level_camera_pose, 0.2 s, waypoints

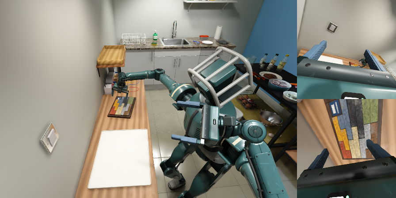R -247 748 1035, -22 97 11, 97 23 -9, 110. L 99 343 347, -96 7 29, 24 -39 89, 110. Base. Camera 880, 0 60 80, 100 -1 0
R438687509478597511597523491110 L525586337404507529524461589110 B500500500

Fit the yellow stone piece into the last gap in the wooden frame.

R439687508477597511597524491110
